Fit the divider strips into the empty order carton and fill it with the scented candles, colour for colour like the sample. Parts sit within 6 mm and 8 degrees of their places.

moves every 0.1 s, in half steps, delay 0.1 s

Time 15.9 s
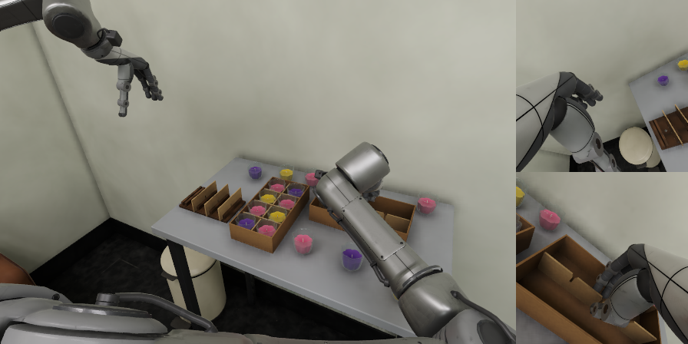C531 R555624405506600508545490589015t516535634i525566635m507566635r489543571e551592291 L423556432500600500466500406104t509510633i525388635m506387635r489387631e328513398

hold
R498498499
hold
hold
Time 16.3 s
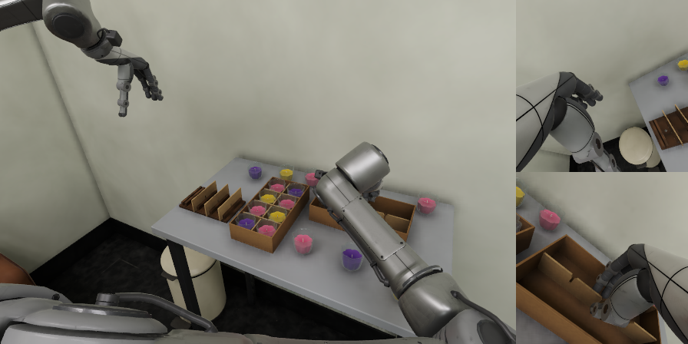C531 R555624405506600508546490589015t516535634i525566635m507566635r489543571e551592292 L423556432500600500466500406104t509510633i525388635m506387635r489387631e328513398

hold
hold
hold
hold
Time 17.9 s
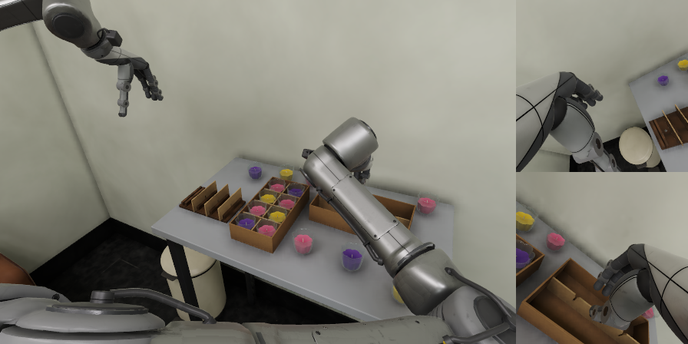C531 R544612409506599508540490591024t515531634i525571635m507571635r489543571e551589298 L423556433500600500466500406104t509510633i525388635m506387635r489387631e328513398

R419496525500462500500
R417498524499460502500
R417498524499458502500
R419498525500460503500
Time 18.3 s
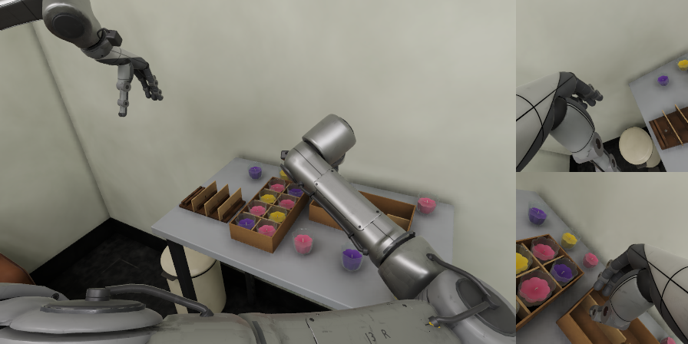C531 R525612415503600509510491599024t515531634i525571635m507571635r489543571e549588304 L423556432500600500466500406104t509510633i525388635m506387635r489387631e328513398

R419498525502460501500
R419498525502460501500
R417498524500460500500
R417496524499460502500
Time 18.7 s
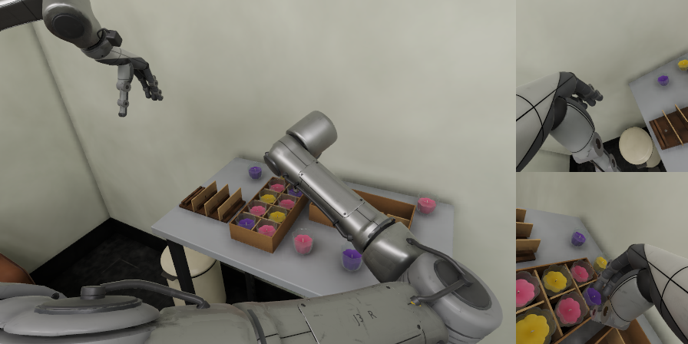C531 R509612421500600509482491598024t515531634i525571635m507571635r489543571e546587312 L423556432500600500466500406104t509510633i525388635m506387635r489387631e328513398

R417496524499460502500
R420496524500460503500
R420498524502460501500
R420500524500460500500
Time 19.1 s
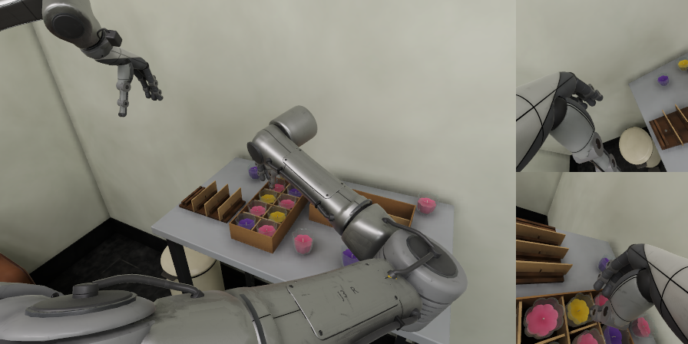C531 R494612425497600508458491590024t515531634i525571635m507571635r489543571e541586322 L423556433500600500466500406104t509510633i525388635m506387635r489387631e328513398

R417498524500460500500
R417496524499462502500
R419496525500462503500
R419496525502460501500
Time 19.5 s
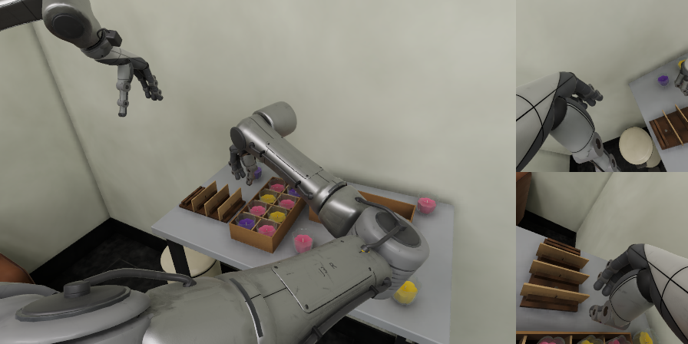C531 R477612431495600506434492575024t515531634i525571635m507571635r489543571e533584334 L423556433500600500466500406104t509510633i525388635m506387635r489387631e328513398

R420500524500460500500
R419502523500460500500
R423508523500464500500
R441520517500478500500
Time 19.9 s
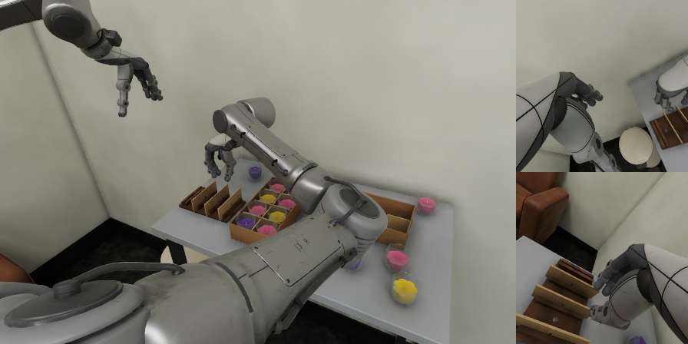C531 R461612436493600505416492553024t515531634i525571635m507571635r489543571e522581346 L423556433500600500466500406104t509510633i525388635m506387635r489387631e328513398

R461532510
R483524502
R496508499502500501500
hold
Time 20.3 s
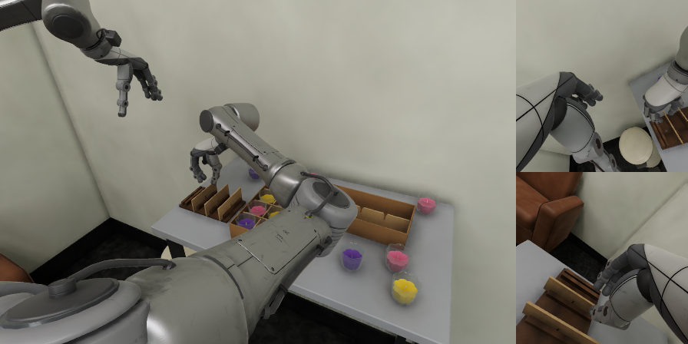C531 R454617438493600504412492548024t515531634i525571635m507571635r489543571e517583349 L423556433500600500466500406104t509510633i525388635m506387635r489387631e328513398

hold
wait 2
R502498497
hold
hold
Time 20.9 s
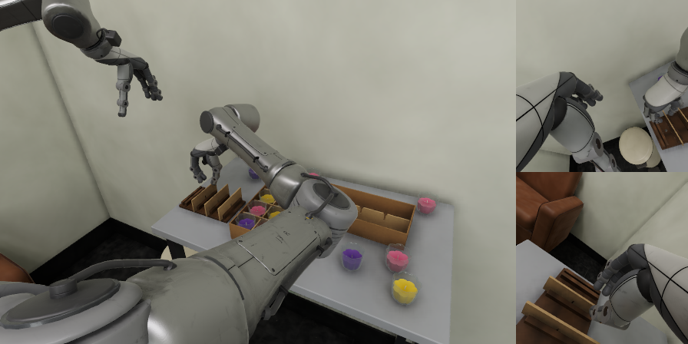C531 R454617438493600504412491547024t515531634i525571635m507571635r489543571e517583348 L423556433500600500466500406104t509510633i525388635m506387635r489387631e328513398

hold
R500514497t500503500i500497500m500496500
R500528497t501504500i500495500m500495500
R501530496t501504500m500495500
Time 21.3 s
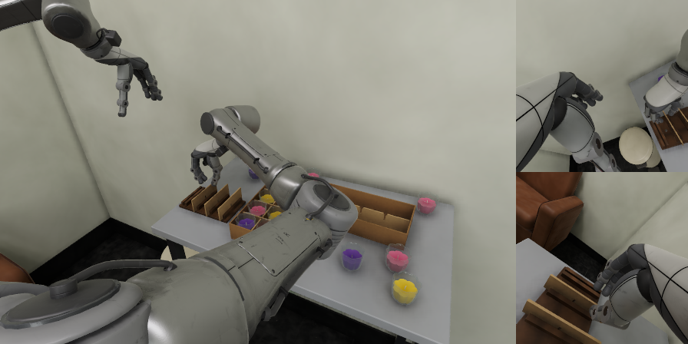C531 R454621438493600504412491547017t516534634i525567635m507567635r489543571e517585348 L423556433500600500466500406104t509510633i525388635m506387635r489387631e328513398

R501518496t501504500i500495500m500495500
R500506497i500495500m500495500
Rt500503500i500495500m500495500
Rt500503501i500495500m500494500
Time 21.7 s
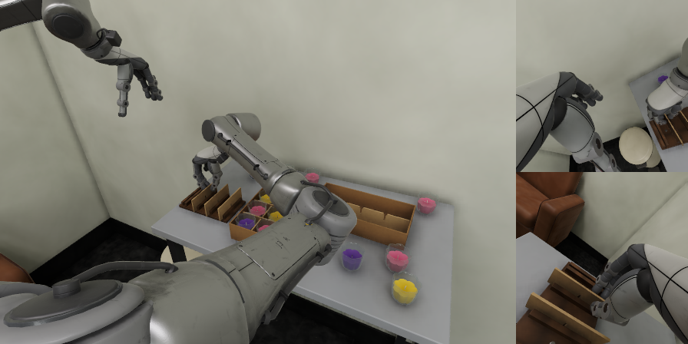C531 R454623438493600504412491547008t516537634i525562635m507561636r489543571e517586347 L423556433500600500466500406104t509510633i525388635m506387635r489387631e328513398

Rt500503501i500495500m500494500
Rt501504500i500495500m500495500
R500496497t501506500i500496500
R500484497t501506498i500498499m500497498
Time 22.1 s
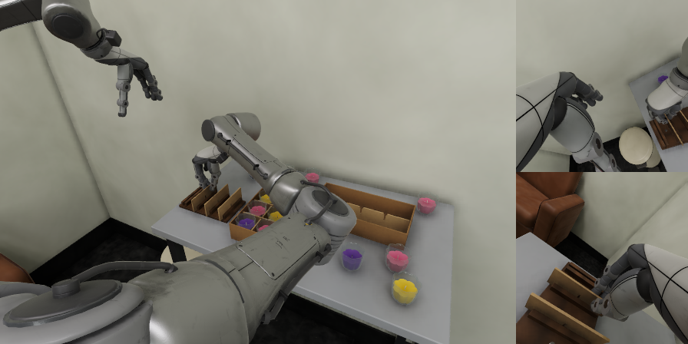C531 R454623438493600504412491547001t517540635i526557636m507556636r489543571e517586348 L423556433500600500466500406104t509510633i525388635m506387635r489387631e328513398

R500470497t501513495i499495497m499494496r500500498
R501454498t502519492i498492496m499491494r500500497
R500444497t502520492i497491496m499490495r500500497
R500444497t502519492r500500497
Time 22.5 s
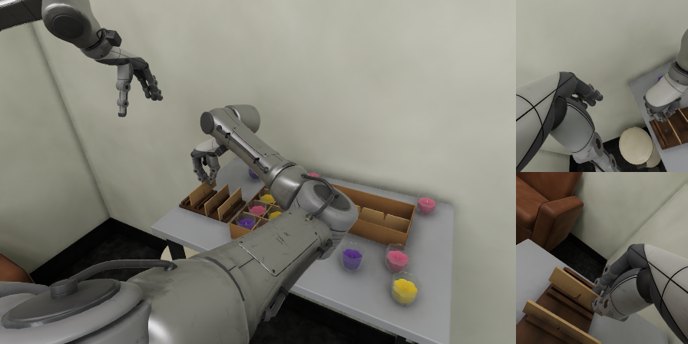C531 R454613438493600504412491547000t517542634i525557635m507556635r489543568e518582349 L423556433500600500466500406104t509510633i525388635m506387635r489387631e328513398

R500454497t502519493r500500497
R502474497t502519493r500500497
Rt501519493r500501497
Rt501519492r500501497
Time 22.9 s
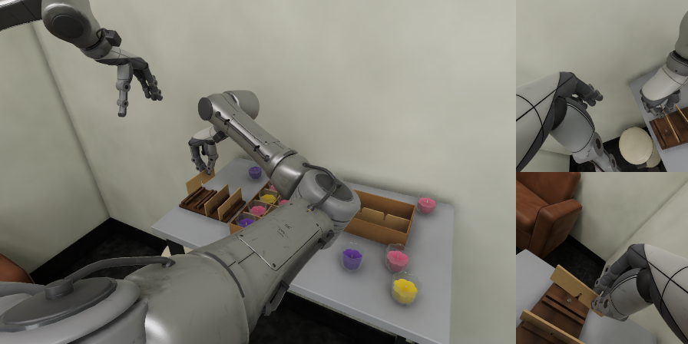C531 R454609438493600504412492548000t517542634i525557635m507555635r489544565e518579349 L423556433500600500466500406104t509510633i525388635m506387635r489387631e328513398

Rt501519492r500501497
R502496497t501519492r500501497
R515480494t501519493
R536466487t501519493r500501499e522478492
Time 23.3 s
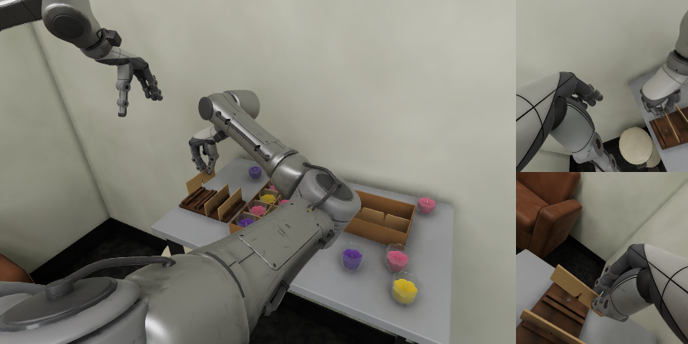C531 R455608438493600504412492548000t517542634i525557635m507555635r489545561e519579349 L423556433500600500466500406104t509510633i525388635m506387635r489387631e328513398

R566470481t501519493r500502499e539480477
R594484475t501519493
R608494470500500500500t501519493
R610496470501498498500t501519492
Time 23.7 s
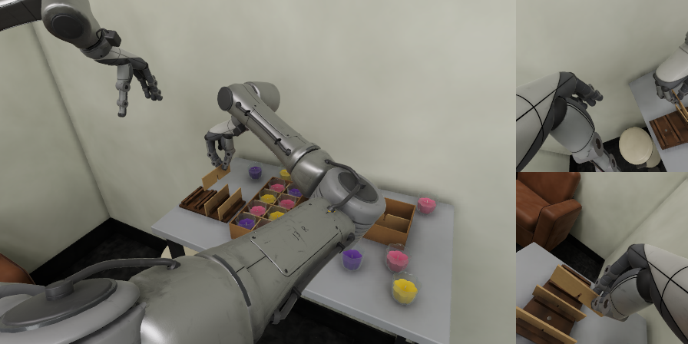C531 R472603434493600505412491547000t517542634i525557635m507555635r489547560e529576342 L423556433500600500466500406104t509510633i525388635m506387635r489387631e328513398

R609500469501498498500t501519492
R609498469t501519493
R609498469501500498500t500519493
R608498470501498498500t500519493
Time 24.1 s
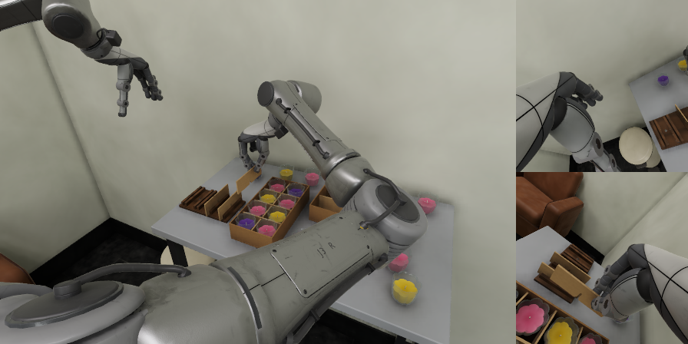C531 R494604428493600506412491547000t517542634i525557635m507555635r489547560e538575332 L423556433500600500466500406104t509510633i525388635m506387635r489387631e328513398

R608500470501498498500t500519493
R608498470t500519493e526482470
R608498470500500497500t500519493
R608498470501498496500t500519493
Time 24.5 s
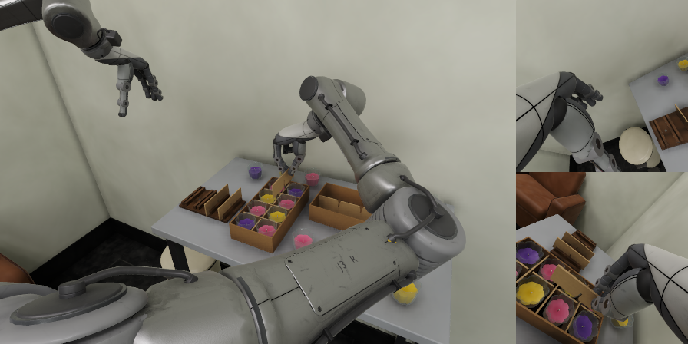C531 R517604422494600507411491546000t517542634i525557635m507555635r489547560e544572324 L423556432500600500466500406104t509510633i525388635m506387635r489387631e328513398

R606500469t500519493
R606498469501498498500t500519492
R608496470501500498500t500519492
R606498472502500497500t500519493
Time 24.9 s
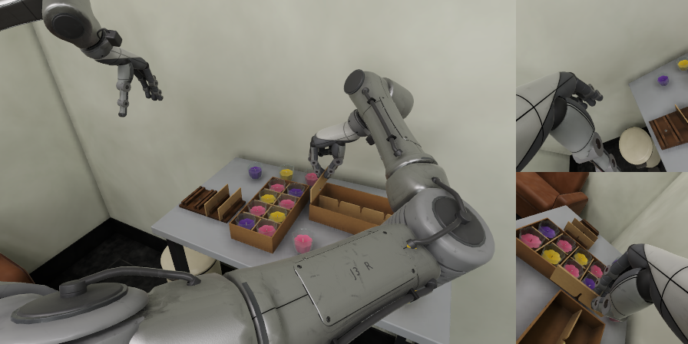C531 R539604416495600508411491544000t517542634i525557635m507555635r489547560e547570320 L423556432500600500466500406104t509510633i525388635m506387635r489387631e328513398

R598502473t500519493
R587510474t499519493i499491497
R564522480500500497500t499519493
R538530487t499519492
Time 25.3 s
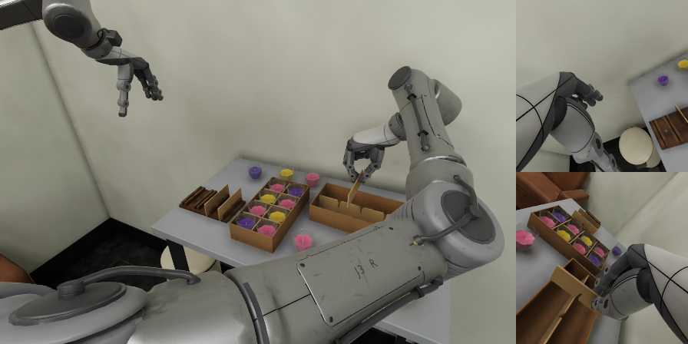C531 R558606411495599510411491544000t517542634i526556635m507555635r489547560e548567320 L423556432500600500466500406104t509510633i525388635m506387635r489387631e328513398

R515522494t499519492i498492496
Rt499519492
Rt499519493
Rt499519493
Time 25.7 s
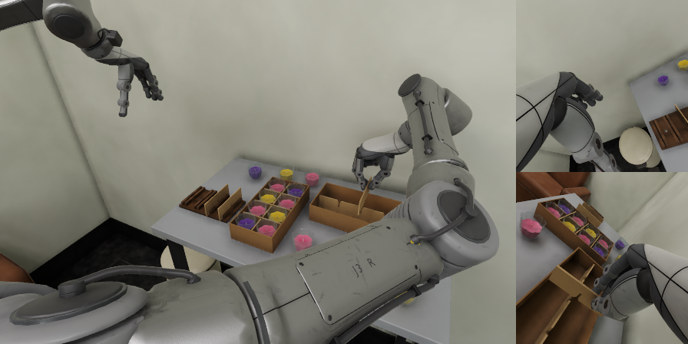C531 R560609410496599509411492544000t517542634i526556635m507555635r489547560e547568321 L423556432500600500466500406104t509510633i525388635m506387635r489387631e328513398

Rt499519493i497492497
Rt499519493
R496496499t499519493
R493496499t499519493
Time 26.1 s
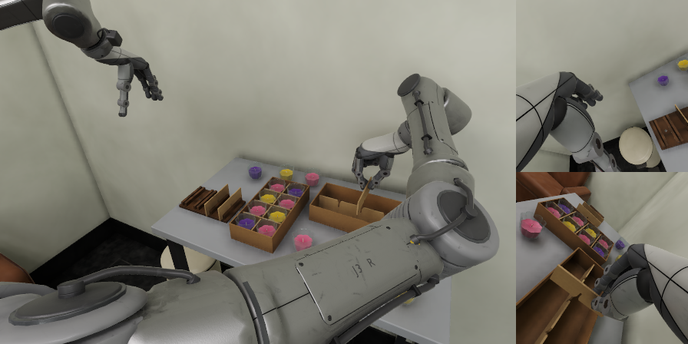C531 R560609411496599509411492544000t517542634i525557635m507555635r489547560e547568321 L423556432500600500466500406104t509510633i525388635m506387635r489387631e328513398

Rt499518493
Rt499518493
Rt499518493
Rt499518493
R497500498t499518493
R495504496501498498500t499518493
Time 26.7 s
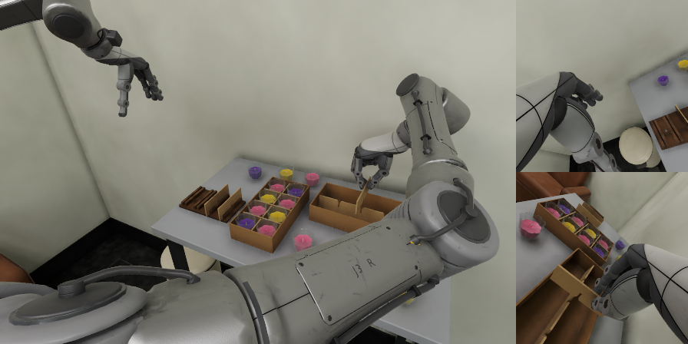C531 R560610411496599509411493544000t517542634i525557635m507555635r489547560e547568321 L423556432500600500466500406104t509510633i525388635m506387635r489387631e328513398

R494508495t499518493
R495510493t499518493e499504502
R497512495t499518493e499500502
R497512495t498518493
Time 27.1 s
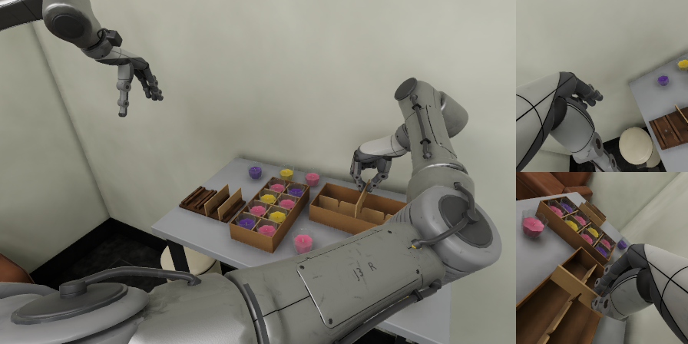C531 R559612410497599510410493543000t517542634i525557635m507555635r489547560e548569319 L423556432500600500466500406104t509510633i525388635m506387635r489387631e328513398

R497516498498500503500t498518493
R499522502493500505500t498518493
R499526504491500505500t498518493
R498532503492500504500t498518493
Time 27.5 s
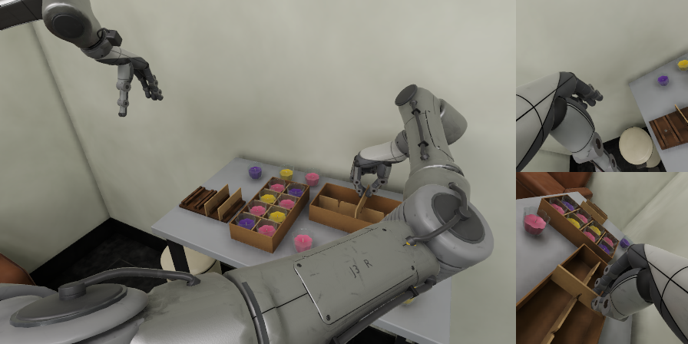C531 R559617410494600506410492544000t517542634i525557635m507555635r489547560e545570323 L423556432500600500466500406104t509510633i525388635m506387635r489387631e328513398

R497532500t498518493
R497532498497500500500t498518493
R498524496t498518493
Rt498518493
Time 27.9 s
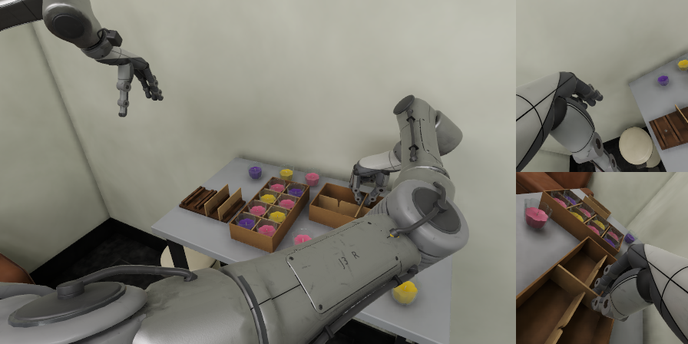C531 R559623411492600503410492544000t517542634i525557635m507555635r489547560e543571327 L423556432500600500466500406104t509510633i525388635m506387635r489387631e328513398

Rt498518493
Rt498518493
Rt498518493
Rt498518493
Rt498518493
Rt497518493
Rt497518493
Rt497518493
Rt497518493
Rt497518493
R497498495t498514495i499494498m499493497
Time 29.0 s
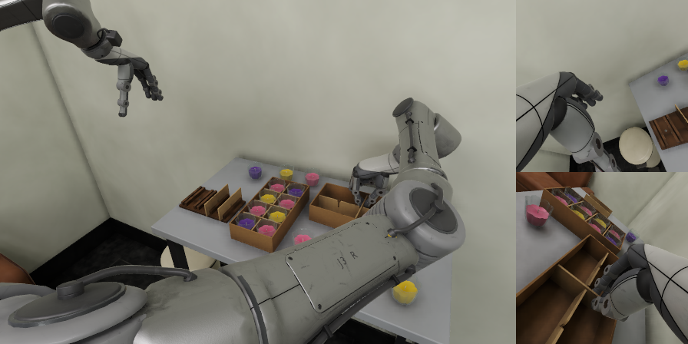C531 R559624411493600503410492544000t517542634i525557635m507555635r489547560e543572327 L423556432500600500466500406104t509510633i525388635m506387635r489387631e328513398

R497500495t499505499i500498500m500498499
R497502498t500499500i500501500m500501500
hold
Rt500499500m500501500 L498500499
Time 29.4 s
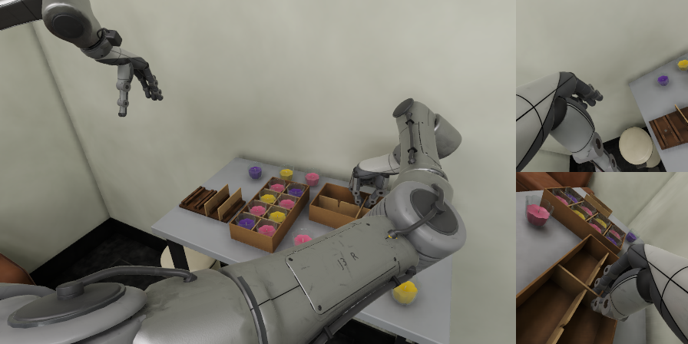C531 R559624410493600503411492544001t517540634i525558635m507557635r489547560e543572327 L423556432500600500466500406104t509510633i525388635m506387635r489387631e328513398

Ri500501500m500501500
R497494498t500497500i500503500m500503500
R497472498t499493500i500507500m500508500r500498503
R494448498t499491500i500510500m500512500r500497507
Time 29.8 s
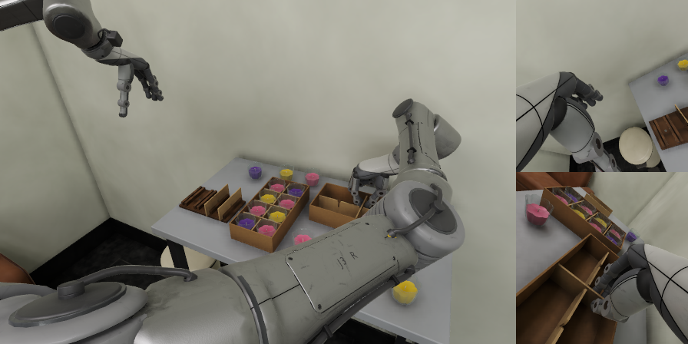C531 R559623411493600503410492544008t516537634i525562635m507560635r489546561e543571327 L424556432500600500466500406104t509510633i525388635m506387635r489387631e328513398

R483438499i500509500m500510500r500497507
R462444503r500499506
R432462512r500500504
R406480520r500500503e503514487
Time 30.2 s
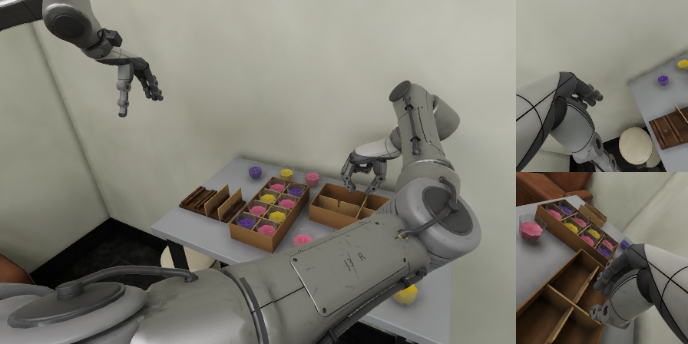C531 R550612413493600503410493544024t515530634i525571635m507570635r489544570e546570323 L423556432500600500466500406104t509510633i525388635m506387635r489387631e328513398

R390492523e498518496
R386496522502502501500r500500501e496520502
R385498524
R385498524500502503500
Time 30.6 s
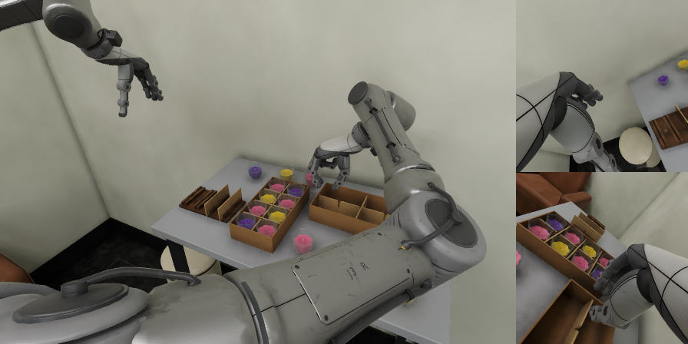C531 R530611417493600503411493545024t515530634i525571635m507570635r489544571e546574322 L423556432500600500466500406104t509510633i525388635m506387635r489387631e328513398

R386498525500502503500
R387498523
R387498523502502501500
R387498523
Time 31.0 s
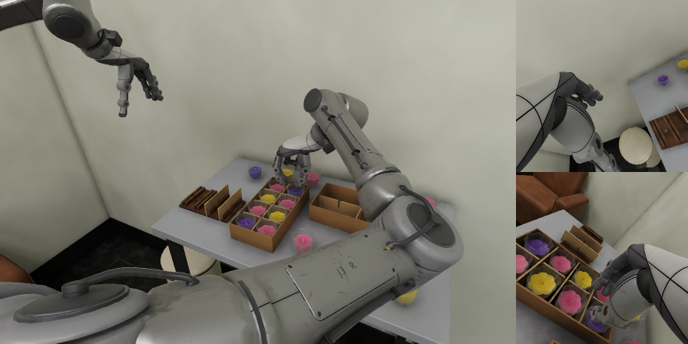C531 R507612422493600503412492546024t515530634i525571635m507570635r489544571e541578326 L423556432500600500466500406104t509510633i525388635m506387635r489387631e328513398

R387498523
R387498523502502501500e465508541
R387498523
R389498522
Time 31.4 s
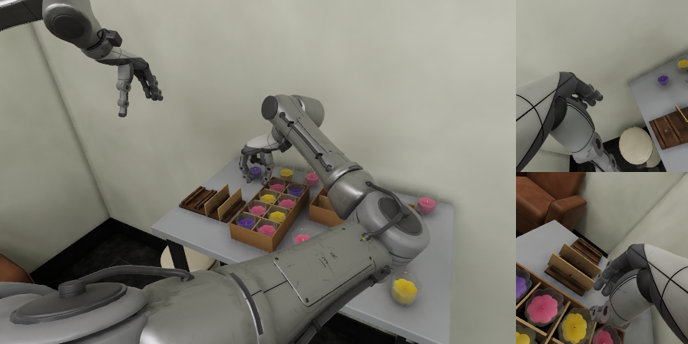C531 R482612428493600504412492547024t515530634i525571635m507570635r489544571e535580334 L423556432500600500466500406104t509510633i525388635m506387635r489387631e328513398

R394502521
R407508518502502501500
R433522514
R459532506
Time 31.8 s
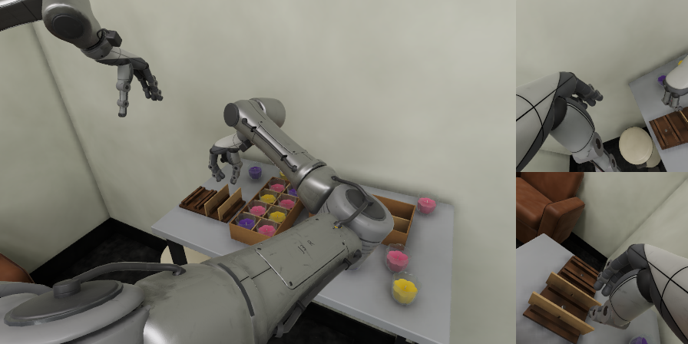C531 R466614432492600504412492548024t515530634i525571635m507570635r489544571e526582341 L423556433500600500466500406104t509510633i525388635m506387635r489387631e328513398

R482524501
hold
hold
hold
hold
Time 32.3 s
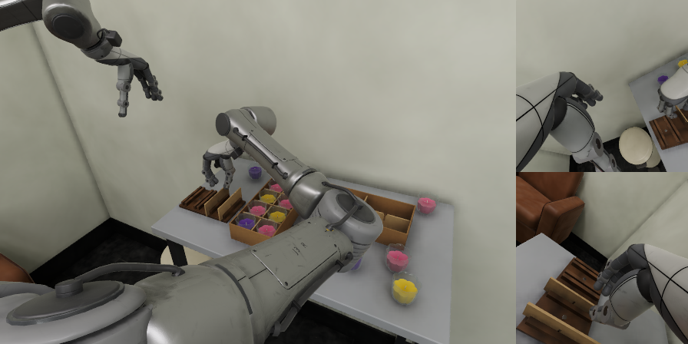C531 R463617432492600504413491548024t515530634i525571635m507570635r489544571e525584342 L423556432500600500466500406104t509510633i525388635m506387635r489387631e328513398

hold
R501498498
R503500500
hold
R501498498
hold
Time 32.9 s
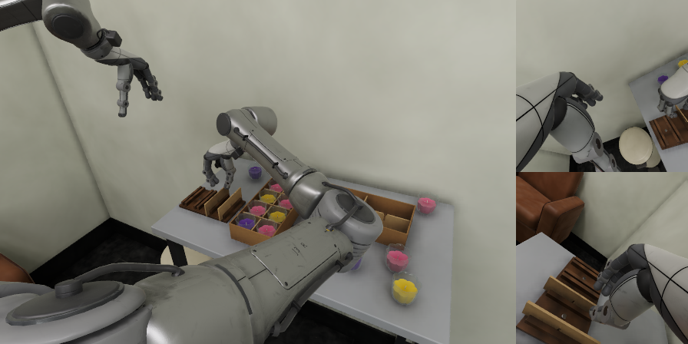C531 R464617433492600504413491548024t515530634i525571635m507570635r489544571e525584342 L423556433500600500466500406104t509510633i525388635m506387635r489387631e328513398

hold
R500514497t501504500i500497500m500496500
R500528497t501506500i500495500m500495500
R500530497t501506500m500495500
R500516497t501505500i500495500m500495500
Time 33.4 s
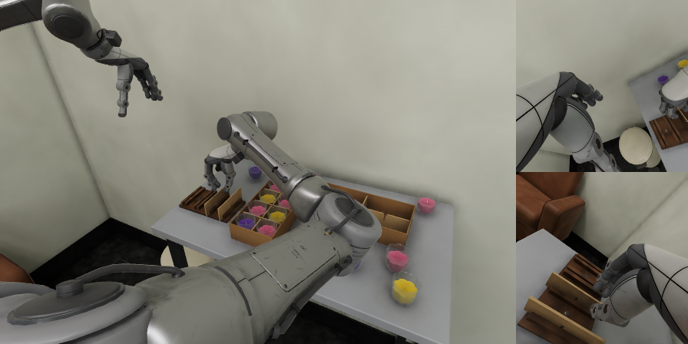C531 R464622433492600504413491548014t516535635i525566635m507566635r489544571e524587341 L423556433500600500466500406104t509510633i525388635m506387635r489387631e328513398

R500506497t501505500i500495500m500495500
Rt501505500i500495500m500495500
Rt501505500i500495500m500494500
Rt501505500i500495500m500494500
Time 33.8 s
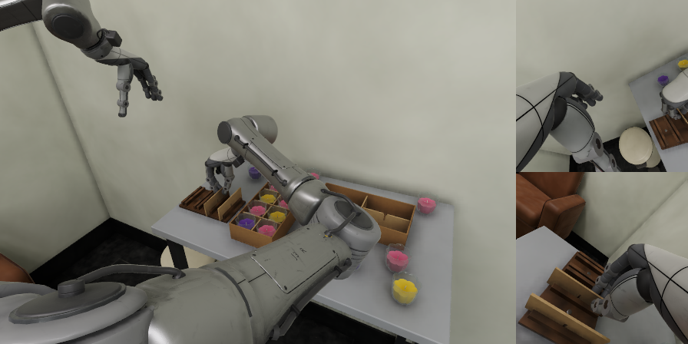C531 R464623433492600504413491548003t517541635i525561636m507559636r489544571e524587341 L423556432500600500466500406104t509510633i525388635m506387635r489387631e328513398

Rt500501500i500495500
R500496497t500505498i500498499m499497498
R500486497t501513495i499496497m499495496r500500498
R500470497t502521491i498494496m499492495r500500497
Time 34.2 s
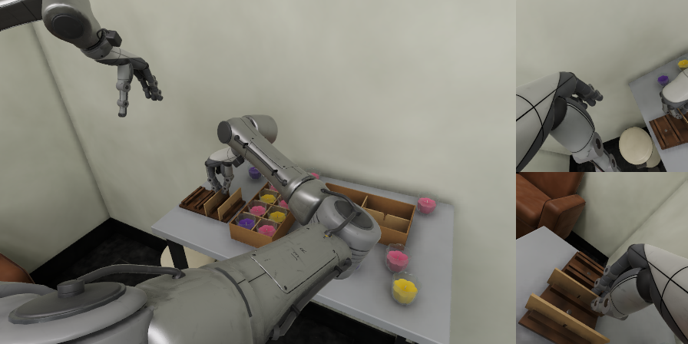C531 R464622433492600504413491548000t517542634i526558635m507557635r489544570e524587341 L423556433500600500466500406104t509510633i525388635m506387635r489387631e328513398

R500452497t502520492i498492497m499491495r500500497
R500444497t502519492r500500497
R500446497t501518493r500500497
R501456498t501518493i498491496r500500497
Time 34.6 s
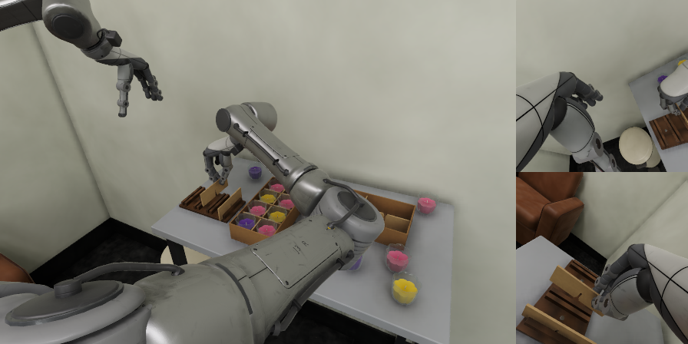C531 R464612432492600504413491548000t517544634i526558635m507557635r489544566e526582342 L423556432500600500466500406104t509510633i525388635m506387635r489387631e328513398

R500472500t501518493r500501497
Rt501518493r500501497
R500498497t501518493r500501497
Rt501518493
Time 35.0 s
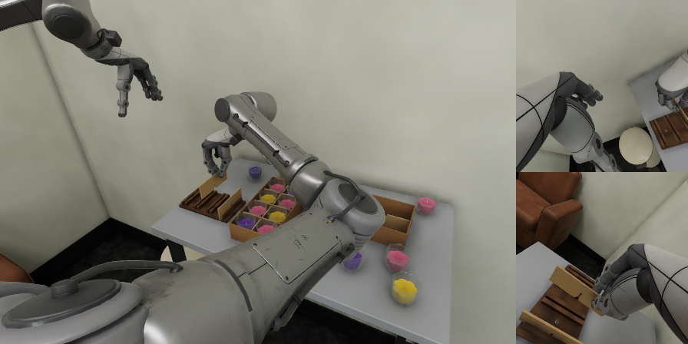C531 R464609433492600504413491548000t517544634i525558635m507557635r489545562e526580343 L423556433500600500466500406104t509510633i525388635m506387635r489387631e328513398

R502496497t501518493r500501498
R515480494t501518493
R535466492t501518493r500501499
R567468486t501518493
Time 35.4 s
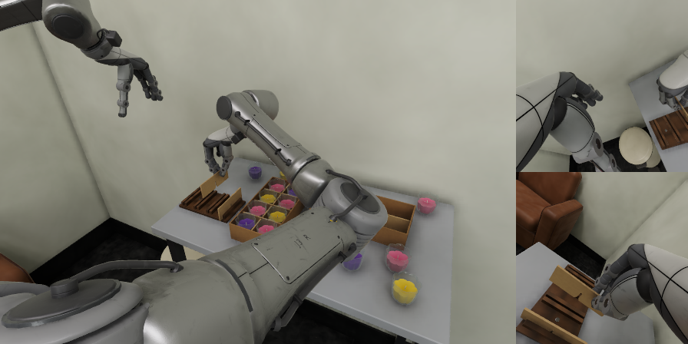C531 R467605432492600504413491548000t517544634i525558635m507557635r489546560e527579342 L423556433500600500466500406104t509510633i525388635m506387635r489387631e328513398

R592482481501500498500t501518493e539480470
R607494477503500500500t501518493
R610498477503500500500t501518493
R610498480503498500500t500518493
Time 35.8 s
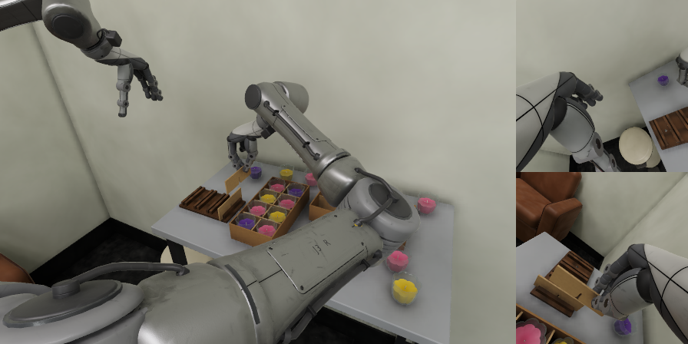C531 R487603428492600506413490548000t517544634i525558635m507557635r489546560e536576334 L423556432500600500466500406104t509510633i525388635m506387635r489387631e328513398

R609498479503498500500t500518493
R609498479503500500500t500518493
R609498479t500518493
R609498479502500497500t500518493
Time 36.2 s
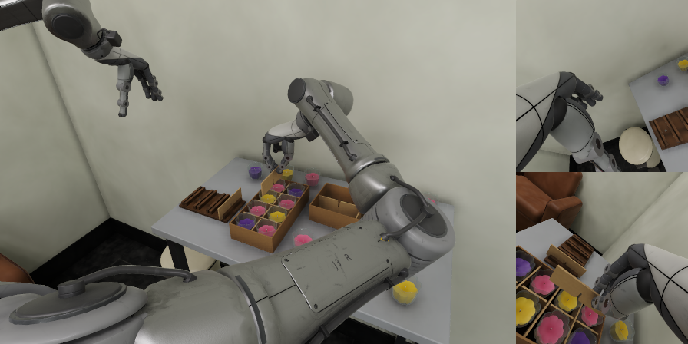C531 R510603424492599508412489547000t517544634i525558635m507557635r489546560e542574326 L423556432500600500466500406104t509510633i525388635m506387635r489387631e328513398

R609498479504500498500t500518493
R609498479504500498500t500518493
R606500479t500518493e509478492
R600502480501500498500t500518493
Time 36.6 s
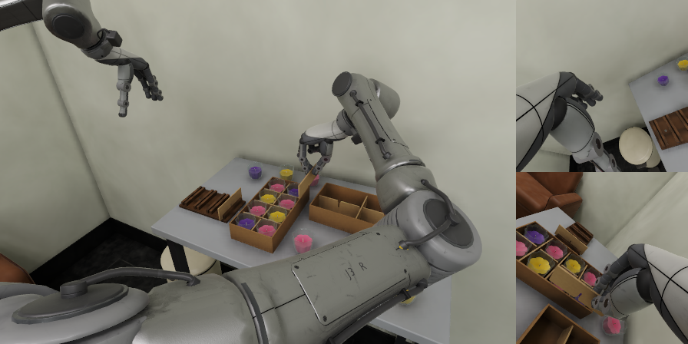C531 R533604420493599511412488546000t517544634i525558635m507557635r489546560e546572322 L423556432500600500466500406104t509510633i525388635m506387635r489387631e328513398

R590508482503500500500t500518493
R564522487t500518493
R537532491t500518493
R514522496500500497500t499518493
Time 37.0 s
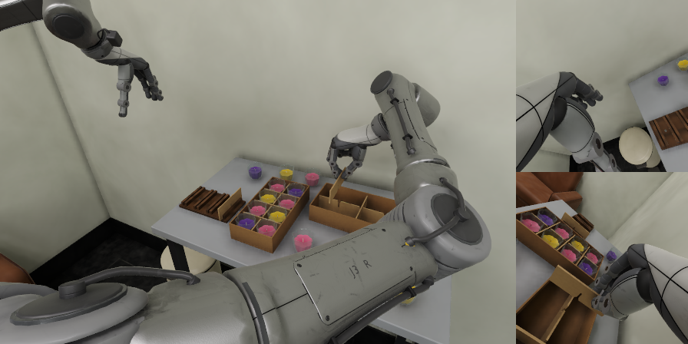C531 R547608418492599512412487546000t517544634i525558635m507557635r489546560e546571322 L424556432500600500466500406104t509510633i525388635m506387635r489387631e328513398

R502506497t499518493
R497498498t499518493
Rt499518493
Rt499518493
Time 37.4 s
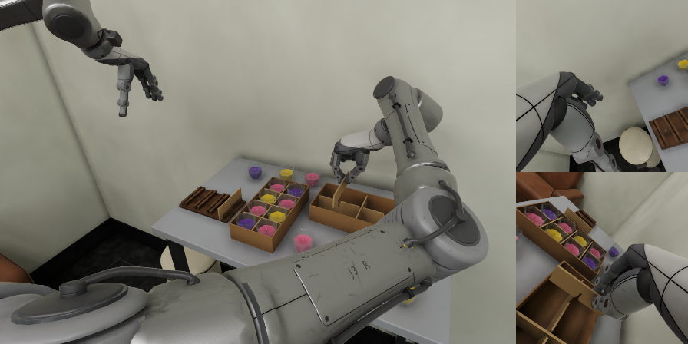C531 R548609418493599512412488546000t517544634i525558635m507557635r489546560e546571322 L423556432500600500466500406104t509510633i525388635m506387635r489387631e328513398

Rt499518493
R496496499t499518493
R493496499t499518493
Rt499518493
Rt499518493
Rt499518493
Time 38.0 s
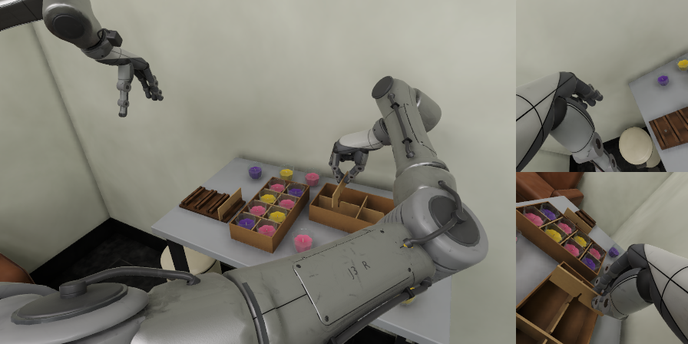C531 R547609418493599512412488546000t517544634i525558635m507557635r489546560e546571322 L423556432500600500466500406104t509510633i525388635m506387635r489387631e328513398

Rt499518493
R497500498t499518493
R497504498501500498500t498518493
R497510498t498518493
R495512496t498518493
R497512495t498518493
